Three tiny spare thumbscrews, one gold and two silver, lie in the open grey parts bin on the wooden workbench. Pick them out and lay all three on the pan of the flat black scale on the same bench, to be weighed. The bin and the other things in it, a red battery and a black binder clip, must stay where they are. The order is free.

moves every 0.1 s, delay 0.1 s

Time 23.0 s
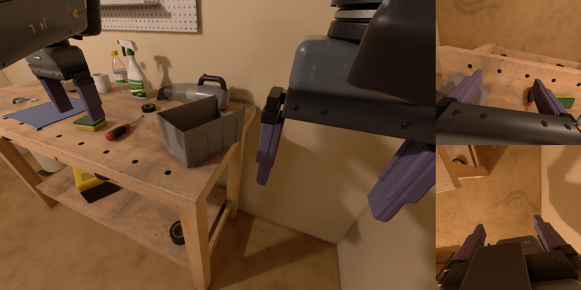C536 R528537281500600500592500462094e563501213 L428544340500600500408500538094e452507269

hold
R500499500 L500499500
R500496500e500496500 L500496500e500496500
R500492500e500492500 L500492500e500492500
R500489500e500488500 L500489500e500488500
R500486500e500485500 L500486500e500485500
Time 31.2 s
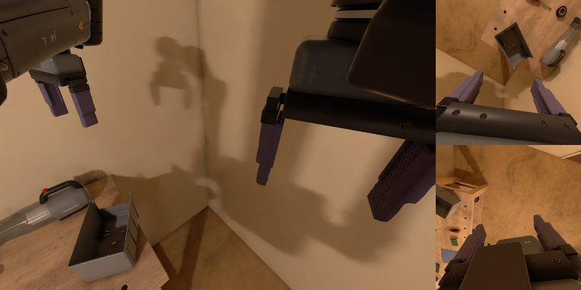C536 R528537281500600500592500462094e563501213 L422548340492599492410496542085e454509272

L468520504490509513492
L467521506490510512500
L468522507491511511491
L469524509492512511500
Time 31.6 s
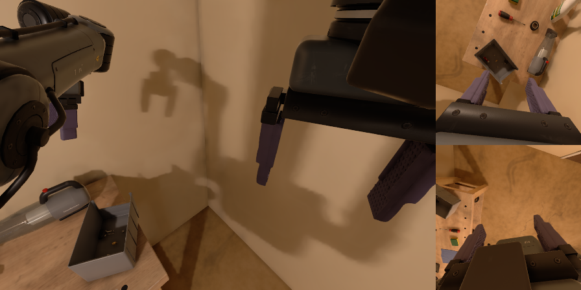C536 R528537281500600500592500462094e563501213 L407557341471594479418487556069e456515279

L471527512493513510490
L472531514494514509500
L474534515494515507489e485500502
L478539516495517505500e490495497
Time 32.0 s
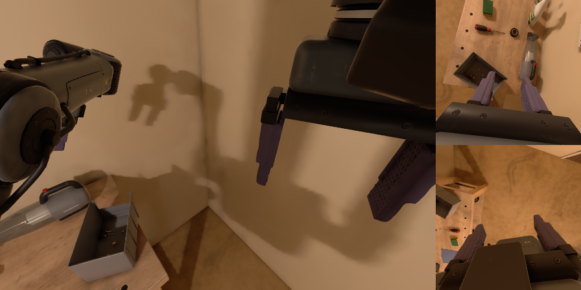C536 R528537281500600500592500462094e563501213 L394570346454585476433484572050e451519284

L484545516497518502489e492495496
L490550513499517498500e492496497
L496553510499516494494e491497499
L504553506500514491500e489497499
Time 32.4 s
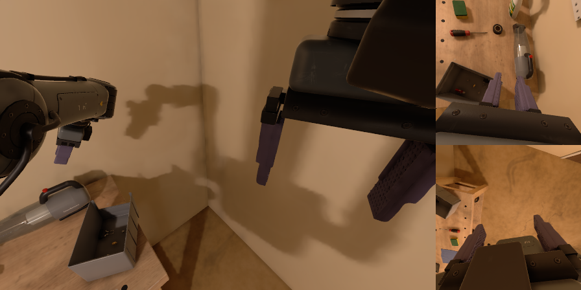C536 R528536281500600500592500462094e563501213 L386589352446582483454487588028e447518284

L511553501501512489500e488497499
L517553496502510486500e487497498
L522549492502508483500e486497498
L526544488502506482500e484496498
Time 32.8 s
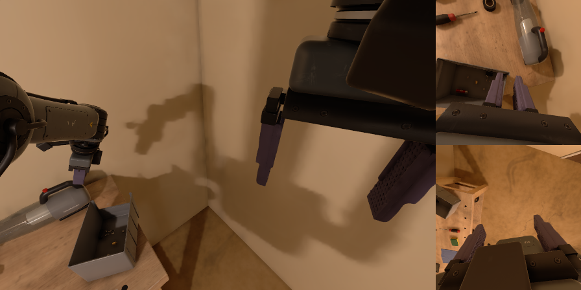C536 R528537281500600500592500462094e563501213 L390613353457590493470493595022e443518285

L529539486502504482500e483496498
L531533484502501481500e482497497
L531526483502499482500e483498497
L524517487501499486500e489498498
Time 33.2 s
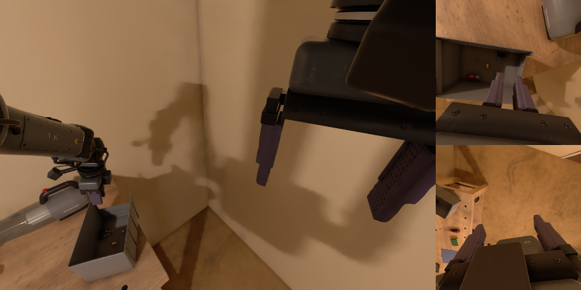C536 R528537281500600500592500462094e563501213 L402631347483598498474498597022e436517284

L516510492501499491500e496500500
L508504496500499495500e499500500
hold
hold
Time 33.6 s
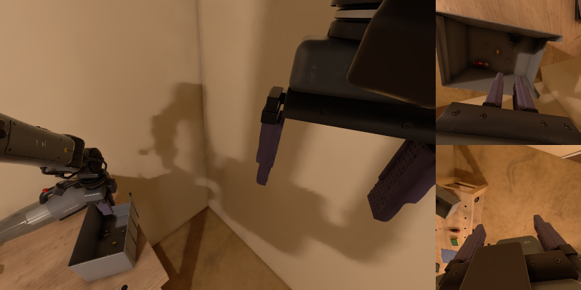C536 R528537281500600500592500462094e563501213 L410636343497600499472500596022e433516284

hold
L499510500e505506506
L498522500e510514514
L498532499500499500500e512522519
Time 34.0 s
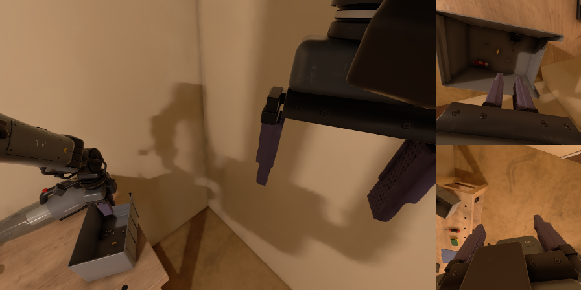C536 R528537281500600500592500462094e563501213 L410639343498600499472500596022e435520287

L498538500e514528522
L498542499e517534524
L498541499e519537524
L498539500e518538521
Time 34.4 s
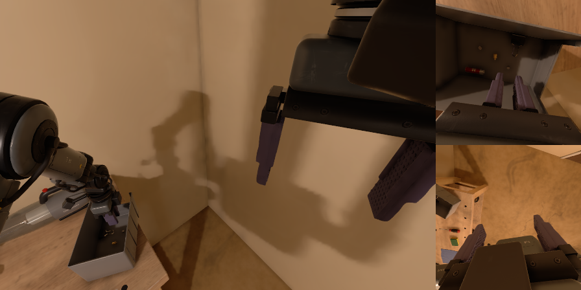C536 R528536281500600500592500462094e563501213 L409654343498600499471501596022e440530295

L499536500e515537517
L500528499e512529511
L500519500e510522507
L499514500e508517505
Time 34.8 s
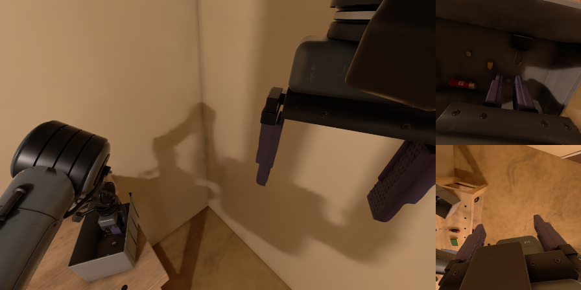C536 R528537281500600500592500462094e563501213 L408669342498600499471501596022e447546303

L499511500e505513504
L500506500e502507502
L501503500500499500500e502502500
L501503499500499500478
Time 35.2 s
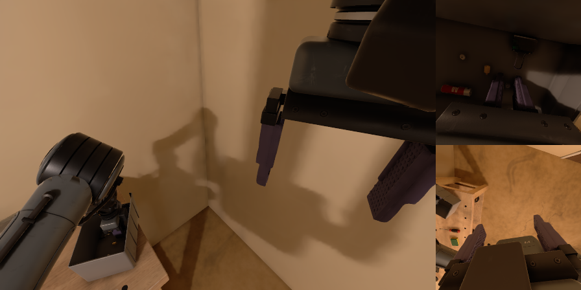C535 R528537281500600500592500462094e563501213 L408673343498600499471500596022e449551304

hold
hold
hold
hold
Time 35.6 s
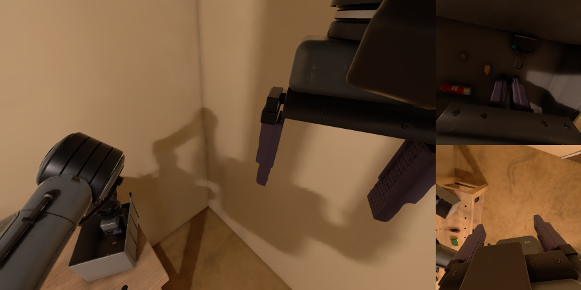C535 R528537281500600500592500462094e563501213 L408673343498600499471500596009e449551304

L500503499
hold
hold
L500492499e507498498
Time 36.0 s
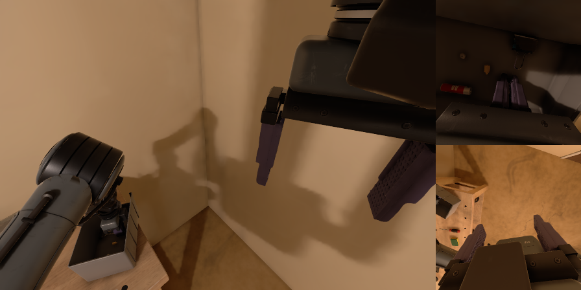C535 R528537281500600500592500462094e563501213 L408673343498600499471500596008e449551304

L501479499e513492495
L501464500e511481491
L500456499
L499453497
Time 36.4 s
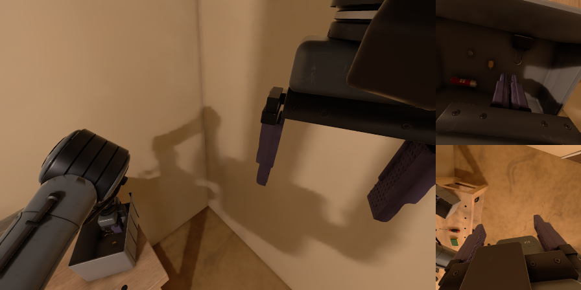C536 R528537281500600500592500462094e563501213 L408665342498600500471500596008e453547302

L499453495
L499455494
L499459493
L499468494
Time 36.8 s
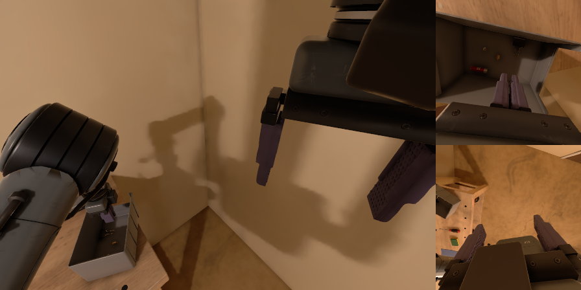C536 R528537281500600500592500462094e563501213 L408644341498600500471500596008e456534295

L499478496
L500490498
L500497500
hold
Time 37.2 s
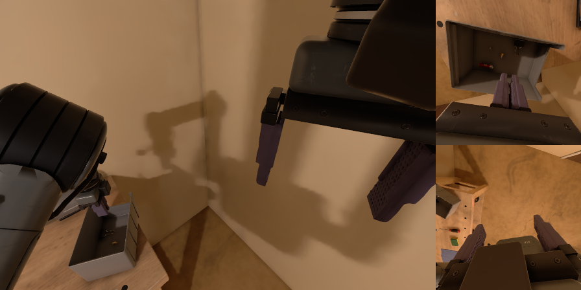C536 R528537281500600500592500462094e563501213 L408633339498600499471500596008e457528290

hold
hold
B497504502
B492510507
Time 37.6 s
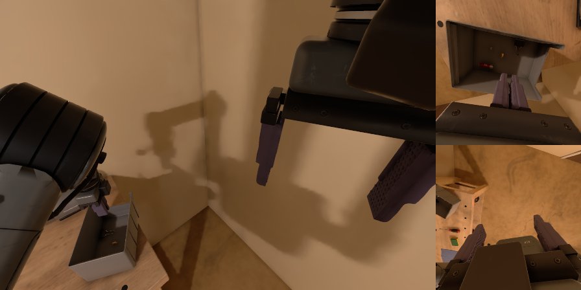C536 R528537281500600500592500462094e563501213 L408633339498600499471500596008e457528290

B487516512
B482522517
B477529522
B472534526
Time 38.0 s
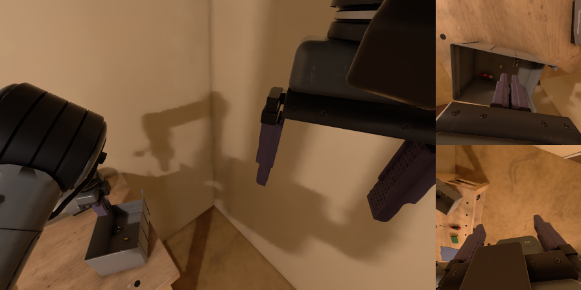C536 R528537281500600500592500462094e561501213 L408634339498600499470500596008e454528290

B468539530
B464543533
B461546535
B459549537
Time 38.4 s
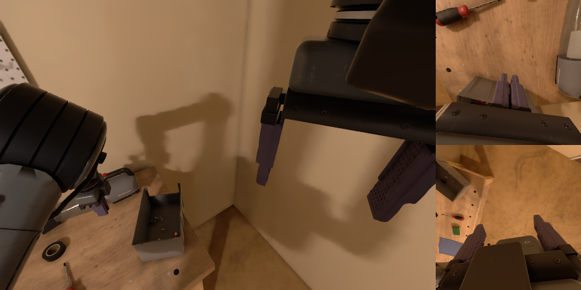C535 R528537281500600500592500462094e563501213 L408633339498600499470500596008e457528290

B457551539
B456552541
B456552541
B456551540
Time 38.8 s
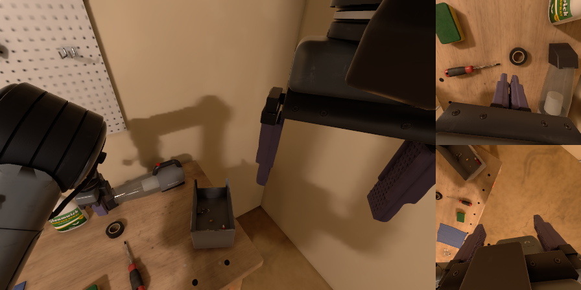C536 R528537281500600500592500462094e563501213 L408633339498600499470500596008e457528291

B457550539
B459549538
B462546536
B465542533
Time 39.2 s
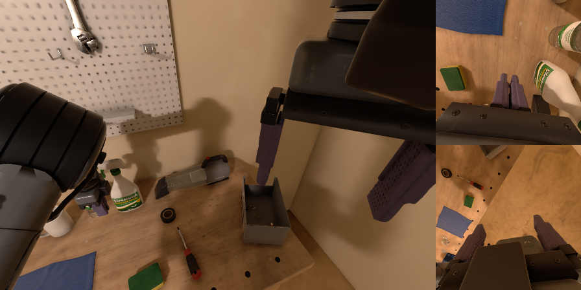C536 R528537281500600500592500462094e563501213 L408633339498600499470500596008e457528291

B468538529
B472533525
B477528522
B483522517
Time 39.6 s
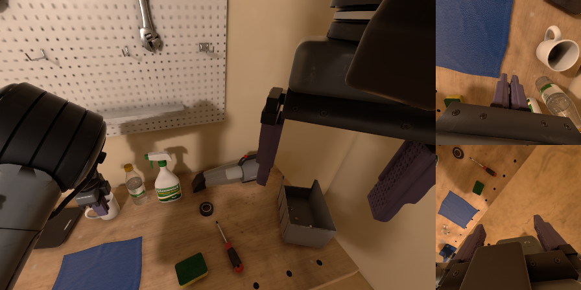C536 R528537281500600500592500462094e563501213 L408633339498600499471500596008e457528291

B488516512
B493509507
hold
hold
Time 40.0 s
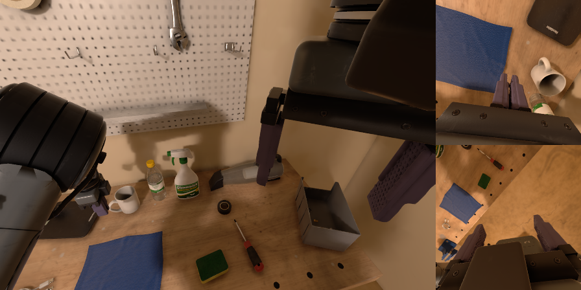C536 R528537281500600500592500462094e563501213 L408633339498600499471500596008e457528291

hold
hold
L489500499
L477500497
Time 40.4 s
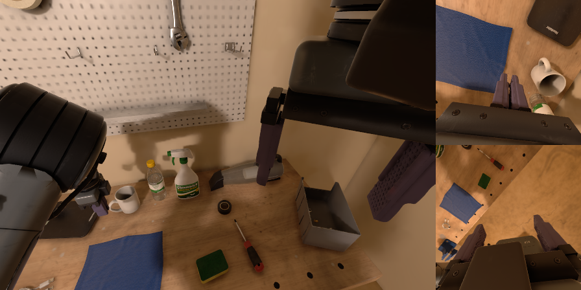C536 R528537281500600500592500462094e563501213 L407633339498600499471500596008e456528291

L465500497
L456501498
L452503499
L451504501
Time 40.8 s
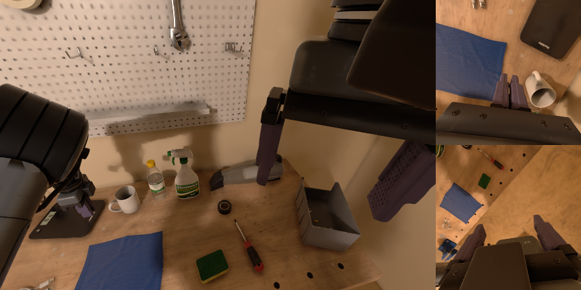C536 R528537281500600500592500462094e563501213 L391634337498600499470500596008e443530295

L450506505
L451508509
L454511515
L457514520
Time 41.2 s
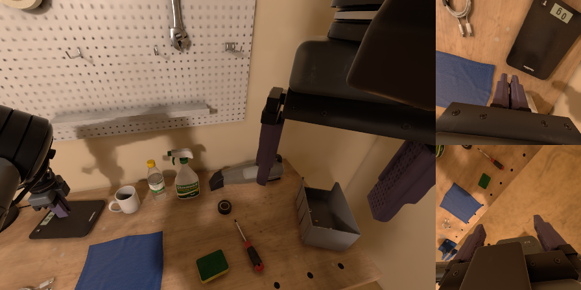C536 R528537281500600500592500462094e563501213 L372636339498600499471501596008e429535298

L461519521
L466525520
L474533517
L483539514
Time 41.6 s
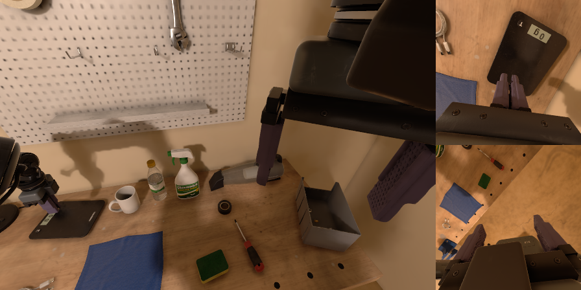C536 R528537281500600500592500462094e563501213 L354645348498600498471501596008e409547299

L492541510
L498539506
L501531504
L501521502
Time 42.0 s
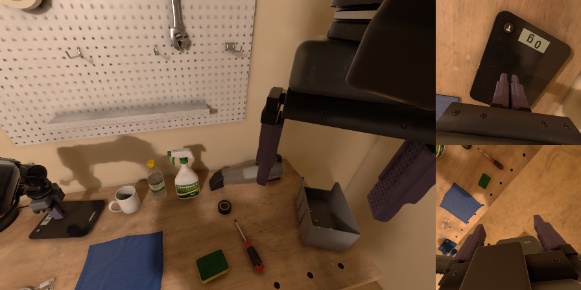C536 R528537281500600500592500462094e563501213 L349662352498600499470501596008e400562300

L501514501
L501511501
L500507500
L500502500
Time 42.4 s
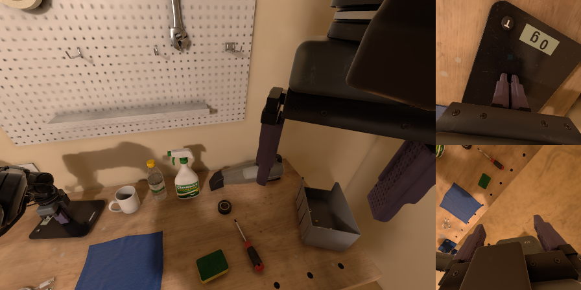C536 R528537281500600500592500462094e563501213 L349670353498600499471500596008e399567300

hold
hold
hold
hold
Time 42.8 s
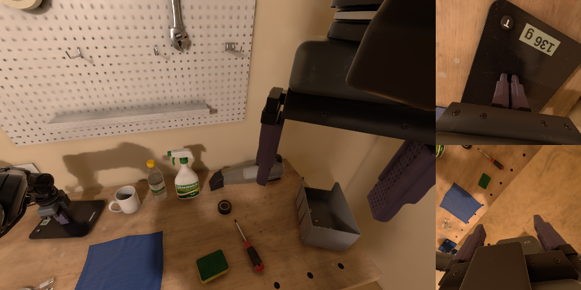C536 R528537281500600500592500462094e563501213 L349670353498600499471500596008e399567300

L501501500
hold
hold
L501501500500500500514
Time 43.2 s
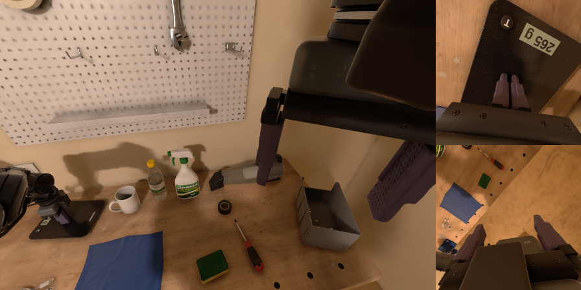C536 R528537281500600500592500462094e563501213 L349670353498600499470500596008e399567300

hold
hold
hold
hold
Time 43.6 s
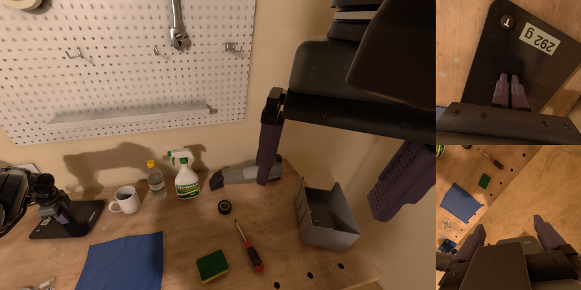C536 R528537281500600500592500462094e563501213 L349670353498600499471500596014e399567301

hold
L500499500
L500490500
L500479499
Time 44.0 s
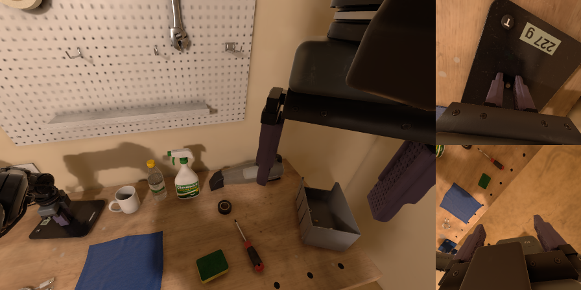C536 R528537281500600500592500462094e563501213 L349670353498600499470500596022e399567301

L502467494
L505460487
L511458482
L519460479
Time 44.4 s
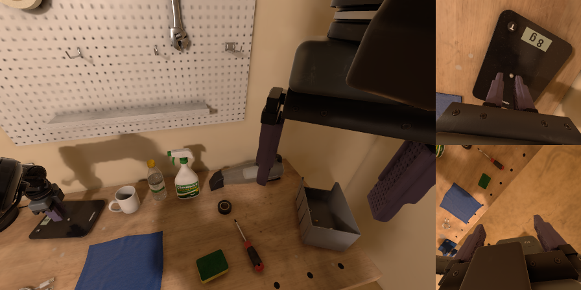C536 R528537281500600500592500462094e563501213 L350656350498600500470500596022e404555300

L529466480
L536473481498500500500
L541478481498500499500
L544482481
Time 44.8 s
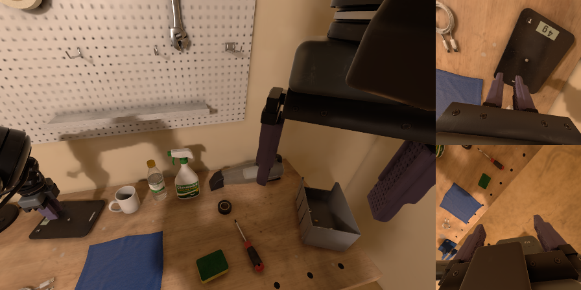C536 R528537281500600500592500462094e563501213 L362641341497600499470500596022e420539299

L545486481
L546490481498500499500
L547493480
L547495480498501499500
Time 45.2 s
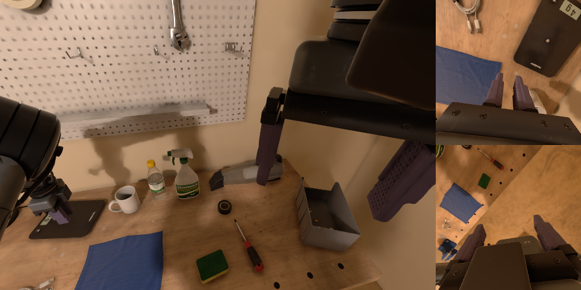C536 R528537281500600500592500462094e563501213 L384634332499600498470501595022e444529294

L544497482
L539498484498500500500
L530499487
L520500492
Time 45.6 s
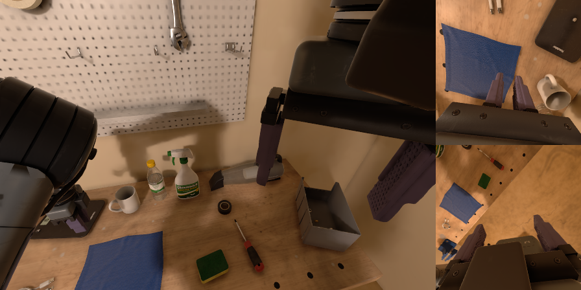C536 R528537281500600500592500462094e563501213 L401633325499600497471503596022e457526289

L510501496
hold
hold
hold
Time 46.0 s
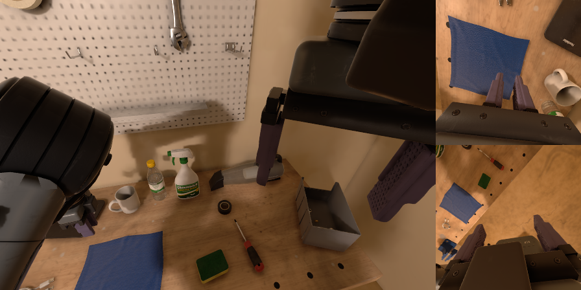C536 R528537281500600500592500462094e563501213 L406633323499600496471503596022e461525287

hold
hold
L499499500
hold
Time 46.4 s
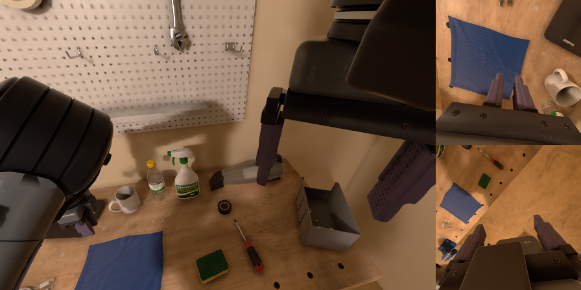C536 R528537281500600500592500462094e563501213 L406633323499600496471504596022e461525287

hold
hold
B501498499
B505493495
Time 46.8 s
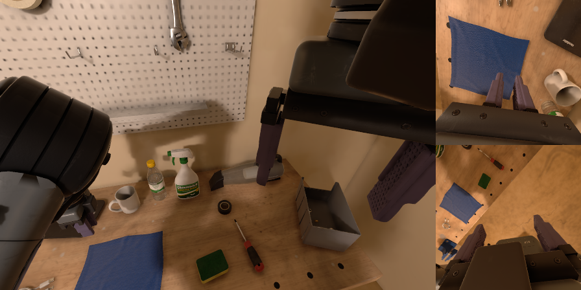C536 R528537281500600500592500462094e563501213 L406633323499600496471504596022e461525287

B510487490
B516480485
B520473480
B525467476
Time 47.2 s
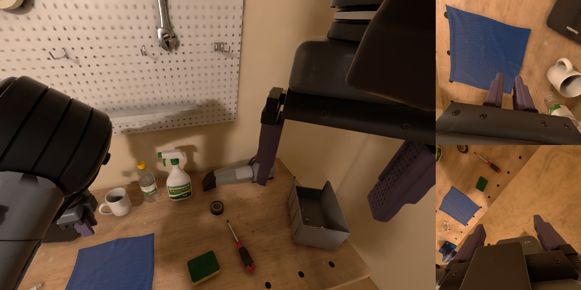C536 R528537281500600500592500462094e563501213 L406633323499600496471504596022e461525287

B529462472
B532457468
B534453465
B536449463
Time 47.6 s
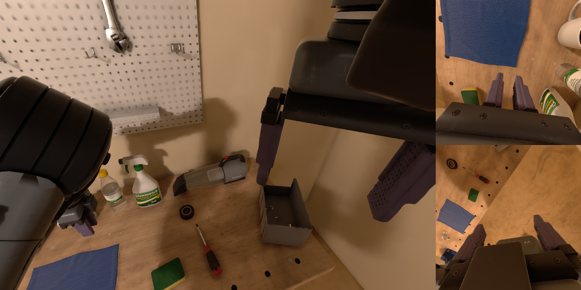C536 R528537281500600500592500462094e563501213 L406633323499600496471504596022e461525287

B539447461
B540445460
B540444459
B540444459
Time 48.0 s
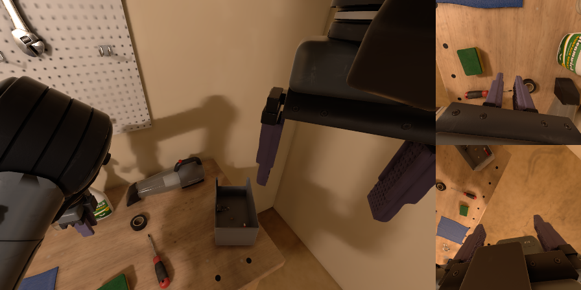C535 R528537281500600500592500462094e563501213 L406633323499600496471504596022e461525287

B539446460
B538448461
B536451463
B534454466
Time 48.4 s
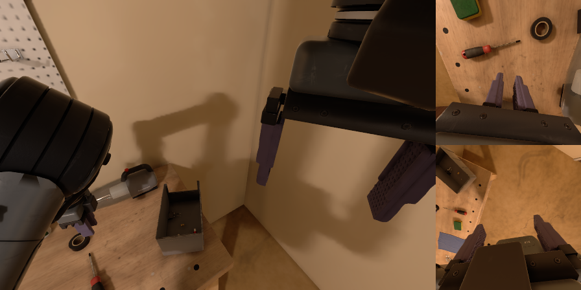C536 R528537281500600500592500462094e563501213 L406633323499600496471504596022e461525287

B530459470
B527464474
B523470477
B518476482
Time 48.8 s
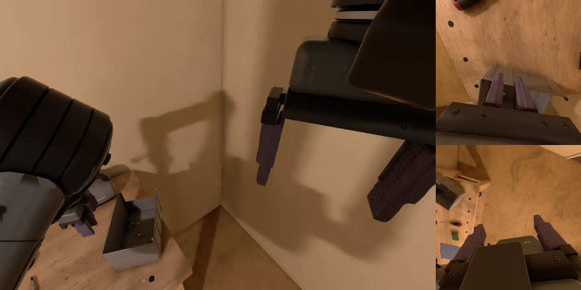C536 R528537281500600500592500462094e563501213 L406633323499600496471504596022e461525287

B513483487
B508489492
hold
hold
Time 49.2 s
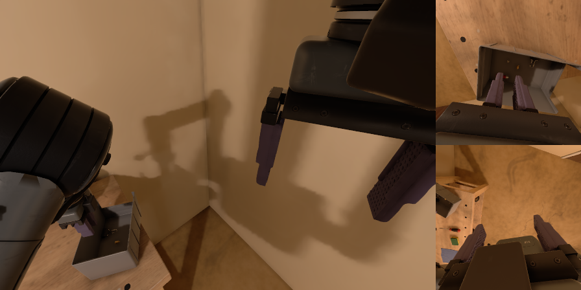C535 R528537281500600500592500462094e563501213 L406633323499600496471504596022e461525287

hold
hold
hold
L501511500
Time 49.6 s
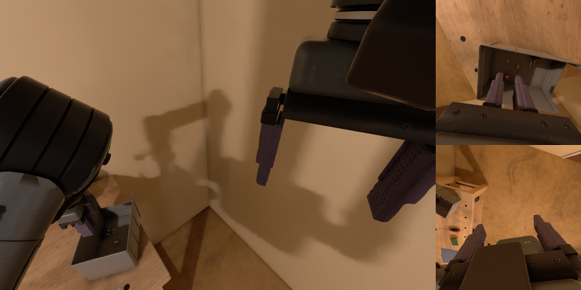C536 R528537281500600500592500462094e563501213 L406633323499600496471504596022e461525287

L502523500
L503533499
L503540500
L503544499
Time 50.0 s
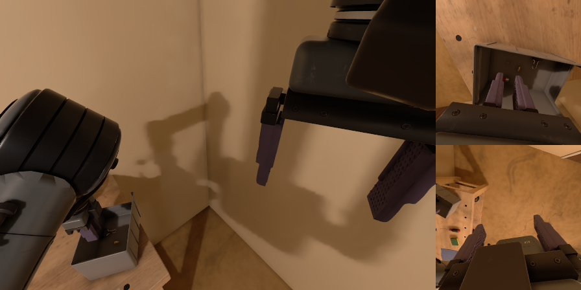C536 R528537281500600500592500462094e563501213 L407642323499600496471504596022e461530291

L502543499
L501542499
L500538499
L500529498
